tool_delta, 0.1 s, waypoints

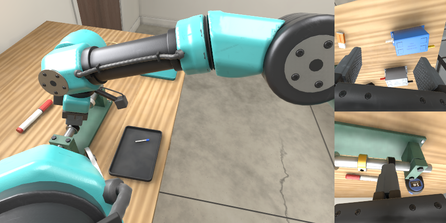R -211 426 386, -30 95 -6, 20 0 -98, 0. L -132 340 22, 0 100 0, -54 0 -84, 94. Camera 516, 4 71 71, 100 -5 0

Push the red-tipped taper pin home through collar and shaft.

R505500516500501500501 L500500500
